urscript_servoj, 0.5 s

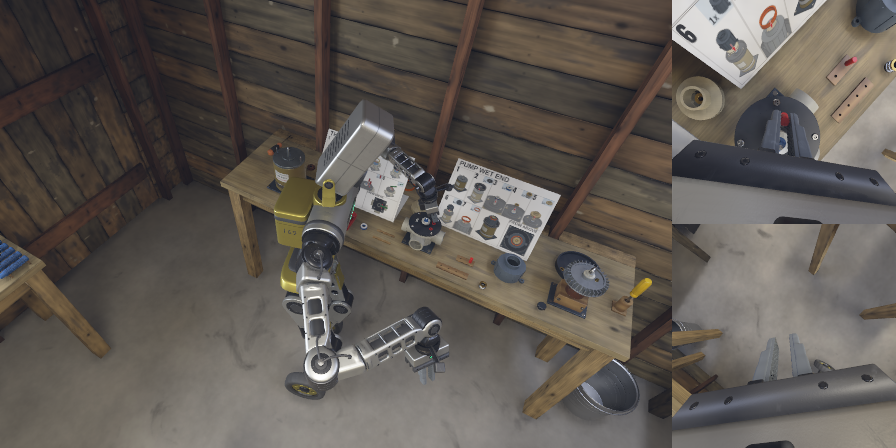R joints 71 73 -69 116 -114 96 91, 425 -385 224, 22 -28 -94, -79 -62 0, 17. L joints 29 71 -41 124 -128 80 61, 406 328 133, 36 9 -93, 25 -97 0, 11. Torso joints 465. Base. Camera 254 -877 1352, -14 65 -75, 97 24 2
servoj([1.2470, 1.2763, -1.1967, 2.0166, -1.9877, 1.6820, 1.5867]) # right
rq_move(215) # right
servoj([0.5007, 1.2460, -0.7146, 2.1696, -2.2377, 1.3878, 1.0720]) # left
rq_move(230) # left
set_torso([0.465])
set_base([0.000, 0.000, 0.0000])

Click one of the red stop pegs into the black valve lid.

servoj([1.2475, 1.2725, -1.1971, 2.0137, -1.9885, 1.6839, 1.5867]) # right
servoj([0.4914, 1.2192, -0.7314, 2.1465, -2.2719, 1.3844, 1.0765]) # left
rq_move(254) # left
set_base([0.000, 0.000, 0.0003])
